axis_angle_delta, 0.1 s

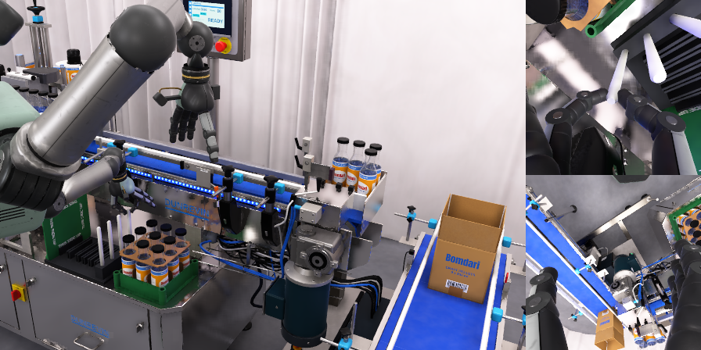R 446 -191 730, 0 0 -100, 0 100 0, 126, tips 0 -75 145, 23 74 147, 0 74 147, -23 74 147. L 540 520 215, 19 7 -98, -95 27 -16, 7, tips 0 13 144, 23 -96 135, 0 -12 145, -23 -95 135. Base. Camera -91 -1161 1146, 55 73 -40, 81 -59 4

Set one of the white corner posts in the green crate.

right position: 0.0 0.0 0.0; rotation: 0.44 0.90 -0.06 0.1
left position: 0.0 0.0 0.0; gripper: 0.0; thumb: 0.0 -2.2 -1.1; index: 0.0 0.7 0.5; middle: 0.0 3.2 -1.9; ring: 0.0 0.7 0.5
base: 0.0 0.0 0.0
